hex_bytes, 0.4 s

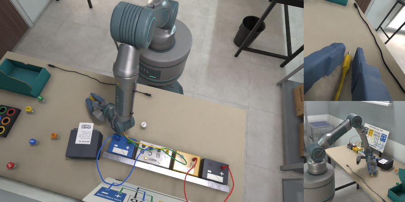R -253 799 389, -66 39 64, 65 -13 75, 17. Base. Camera 830, 4 91 42, 100 -4 0

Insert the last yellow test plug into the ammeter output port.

7917F78337F480F7FECE6800800800
